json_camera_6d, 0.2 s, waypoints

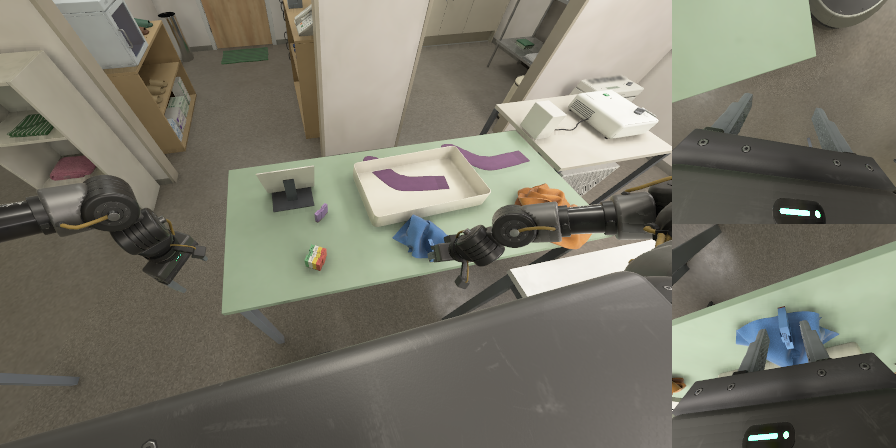R 323 97 771, -4 23 97, -99 10 -7, 44. L -388 130 665, 0 56 83, -31 79 -53, 84. Base. Head -14 56. Camera 1544, 0 -56 -83
{"right": {"position": [0.323, 0.097, 0.771], "rotation": [0.109, 0.969, -0.223, -0.993, 0.097, -0.066], "gripper": 0.044}, "left": {"position": [-0.388, 0.130, 0.665], "rotation": [0.949, 0.260, -0.178, -0.315, 0.788, -0.530], "gripper": 0.084}, "base": [0.000, 0.000, 0.000], "head": [-0.246, 0.979]}

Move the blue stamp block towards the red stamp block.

{"right": {"position": [0.323, 0.104, 0.796], "rotation": [0.110, 0.969, -0.223, -0.993, 0.098, -0.066], "gripper": 0.044}, "left": {"position": [-0.387, 0.130, 0.665], "rotation": [0.948, 0.266, -0.175, -0.319, 0.788, -0.527], "gripper": 0.084}, "base": [0.000, 0.000, 0.000], "head": [-0.243, 0.978]}
